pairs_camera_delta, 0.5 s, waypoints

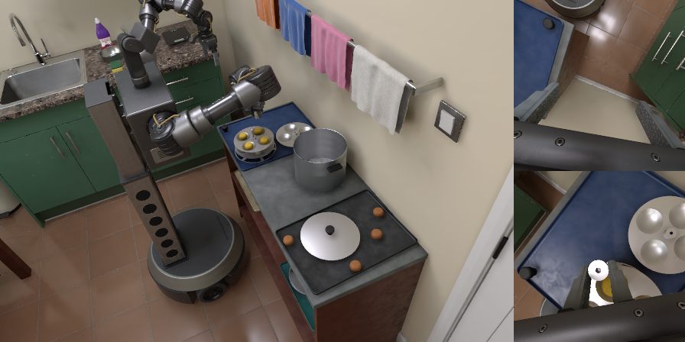R -1 -267 1763, 25 35 90, 94 13 -31, 25. L -228 -563 1883, 12 71 69, -53 -54 65, 110. Base. Camera 1184, -12 -71 -69

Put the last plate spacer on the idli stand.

R: position x=-25 y=+53 z=-74 rotation rx=-1.6 ry=-6.6 rz=-6.0 grip=-25 | L: position x=+0 y=+0 z=+0 rotation rx=+0.1 ry=+0.0 rz=+0.0 | base forward=+0 left=+0 turn_left=+0.0
